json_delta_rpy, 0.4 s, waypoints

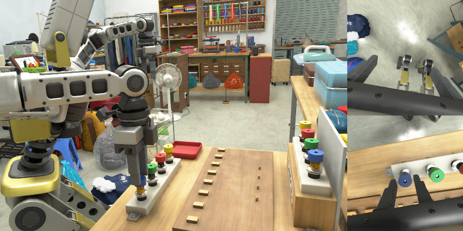R 165 -451 82, 0 0 -100, 61 79 0, 35. L 404 199 212, 0 0 -100, 0 -100 0, 110. Base. Camera 32 -1014 377, 35 89 -27, 92 -38 -6

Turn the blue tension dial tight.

{"right": {"rotation": {"roll": 0.0, "pitch": 0.0, "yaw": 51.5}}, "left": {"position": {"x": 0.0, "y": -0.1, "z": -0.1}}}
